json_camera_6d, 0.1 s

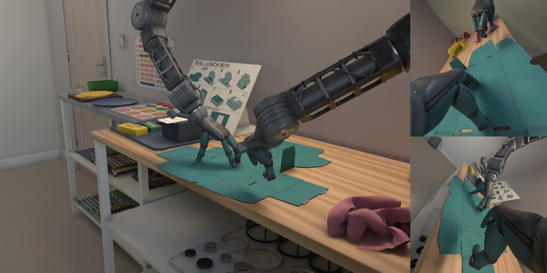R 137 87 930, 24 83 51, -32 -43 85, 28, tips 16 17 107, 16 77 108, 6 43 74, -10 40 66. L 34 75 1148, 6 96 29, -90 -7 44, 96, tips 16 14 122, 23 -107 124, 3 -102 124, -13 -107 122. Base. Camera 1250, 0 -96 -27
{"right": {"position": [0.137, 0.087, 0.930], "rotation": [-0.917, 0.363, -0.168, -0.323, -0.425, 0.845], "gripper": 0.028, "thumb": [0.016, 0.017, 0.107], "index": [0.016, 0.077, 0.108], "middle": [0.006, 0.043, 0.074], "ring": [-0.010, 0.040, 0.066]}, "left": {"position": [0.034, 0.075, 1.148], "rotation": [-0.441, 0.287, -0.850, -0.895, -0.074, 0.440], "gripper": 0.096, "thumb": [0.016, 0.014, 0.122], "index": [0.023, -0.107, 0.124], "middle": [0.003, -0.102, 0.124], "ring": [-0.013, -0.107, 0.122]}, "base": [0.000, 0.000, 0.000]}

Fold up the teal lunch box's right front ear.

{"right": {"position": [0.134, 0.091, 0.925], "rotation": [-0.916, 0.362, -0.172, -0.324, -0.416, 0.850], "gripper": 0.029, "thumb": [0.016, 0.017, 0.107], "index": [0.016, 0.077, 0.107], "middle": [0.006, 0.043, 0.074], "ring": [-0.010, 0.040, 0.066]}, "left": {"position": [0.030, 0.089, 1.159], "rotation": [-0.431, 0.289, -0.855, -0.902, -0.112, 0.417], "gripper": 0.089, "thumb": [0.023, 0.001, 0.126], "index": [0.021, -0.106, 0.124], "middle": [0.003, -0.087, 0.128], "ring": [-0.013, -0.107, 0.122]}, "base": [0.000, 0.000, 0.000]}
